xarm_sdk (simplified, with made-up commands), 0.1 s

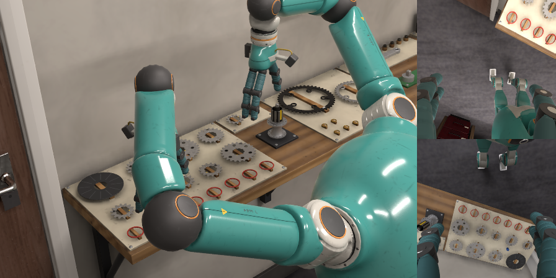R 355 -112 1137, 0 0 -100, 0 100 0, 126, tips 0 -75 146, 12 74 147, -12 74 147. L 399 252 1105, 0 0 -100, 0 -100 0, 126, tips 0 75 145, 12 -74 147, -12 -74 147. Base. Camera -265 1142 1913, 45 -72 -53, -86 -50 -5
right.set_servo_cartesian([354.9, -111.8, 1136.6, 179.9, 0.0, 179.9])
right.set_gripper_position(850)
right.move_thumb(0.0, -74.9, 145.6)
right.move_index(11.5, 73.6, 146.7)
right.move_middle(-11.5, 73.6, 146.7)
left.set_servo_cartesian([399.0, 251.8, 1105.3, -180.0, 0.0, 0.0])
left.set_gripper_position(850)
left.move_thumb(0.0, 75.1, 145.4)
left.move_index(11.5, -74.1, 146.5)
left.move_middle(-11.5, -74.1, 146.5)
base.move(0.0, 0.0, 0.0)

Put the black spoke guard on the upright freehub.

right.set_servo_cartesian([355.0, -111.3, 1136.6, 179.9, 0.0, 179.9])
left.set_servo_cartesian([399.1, 252.4, 1105.1, -180.0, 0.0, 0.0])
base.move(13.2, 34.0, 0.1)
